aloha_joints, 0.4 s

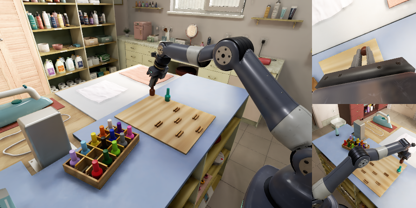R joints 16 63 31 6 62 -13, 771 -180 97, 40 -2 -91, -8 -100 -1, 16. Torso joints 530. Base. Camera 205 499 492, 53 -68 -51, -78 -63 2
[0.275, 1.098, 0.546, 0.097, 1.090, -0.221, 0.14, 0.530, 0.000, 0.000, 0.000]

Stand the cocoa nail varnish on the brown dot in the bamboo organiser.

[0.170, 0.921, 0.723, 0.050, 1.083, -0.104, 0.00, 0.530, 0.000, 0.000, 0.000]
